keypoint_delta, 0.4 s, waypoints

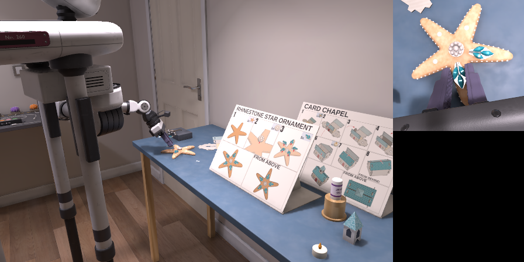R -153 505 1438, 53 85 2, 4 1 -100, 19. Base. Camera 555, -1 30 95, 100 4 0

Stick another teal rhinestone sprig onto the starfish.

R501518500501501481500501519 B500500500
